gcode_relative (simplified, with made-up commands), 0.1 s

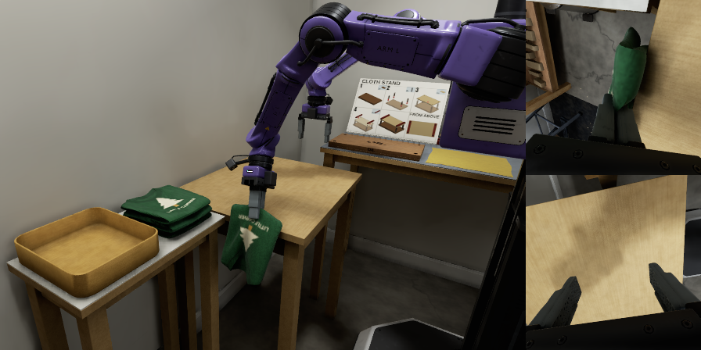R 550 -230 871, 0 0 -100, -100 0 0, 94. L 514 254 758, -17 42 -89, -8 -91 -42, 7. Base. Camera 127 920 1149, 46 -82 -34, -87 -50 4

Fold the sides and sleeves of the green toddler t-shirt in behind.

T2 G91 G1 X-0.6 Y-5.8 Z-1.2 A0.7 B-0.1 C0.0 S11.0
